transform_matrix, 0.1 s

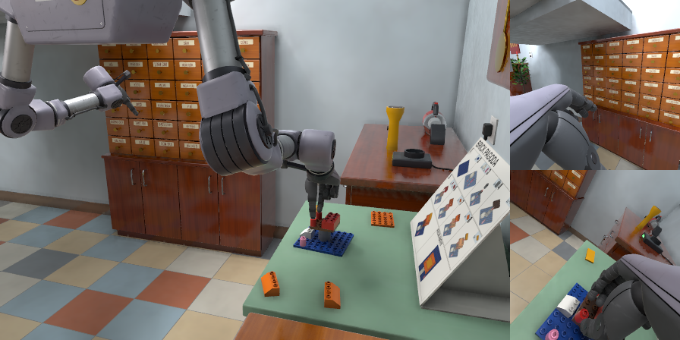R 321 -342 95, 2 4 -100, 99 15 3, 26, tips 15 26 124, 22 67 126, 5 66 125, -12 41 59, -27 39 54. L 511 436 294, 66 -9 -75, -46 -83 -30, 96, tips 15 12 123, 26 -105 124, 5 -106 125, -16 -106 122, -40 -102 103. Base. Camera -622 -661 496, 85 44 -29, 46 -89 -1
right matrix: -0.154 0.988 0.022 0.321 0.987 0.153 0.043 -0.342 0.039 0.029 -0.999 0.095; gripper: 0.026; thumb: 0.015 0.026 0.124; index: 0.022 0.067 0.126; middle: 0.005 0.066 0.125; ring: -0.012 0.041 0.059; little: -0.027 0.039 0.054
left matrix: 0.593 -0.465 0.658 0.511 -0.547 -0.832 -0.094 0.436 0.591 -0.304 -0.747 0.294; gripper: 0.096; thumb: 0.015 0.012 0.123; index: 0.026 -0.105 0.124; middle: 0.005 -0.106 0.125; ring: -0.016 -0.106 0.122; little: -0.040 -0.102 0.103
base: 0.000 0.000 0.000

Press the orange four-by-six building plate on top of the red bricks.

right matrix: -0.155 0.988 0.022 0.321 0.987 0.154 0.043 -0.342 0.039 0.028 -0.999 0.115; index: 0.023 0.067 0.126; middle: 0.005 0.067 0.125; ring: -0.012 0.040 0.064; little: -0.027 0.038 0.058
left matrix: 0.593 -0.464 0.658 0.511 -0.547 -0.832 -0.094 0.436 0.591 -0.305 -0.747 0.294
